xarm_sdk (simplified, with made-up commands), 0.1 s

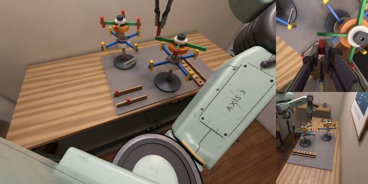R 711 99 346, -1 1 -100, -6 -100 -1, 12. Base. Camera 226 24 537, 56 19 -81, 33 -95 0
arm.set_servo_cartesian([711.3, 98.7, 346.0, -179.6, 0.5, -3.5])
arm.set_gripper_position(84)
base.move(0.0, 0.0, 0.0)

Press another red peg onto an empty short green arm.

arm.set_servo_cartesian([726.5, 97.6, 341.0, -179.9, -0.2, -5.5])
arm.set_gripper_position(1)
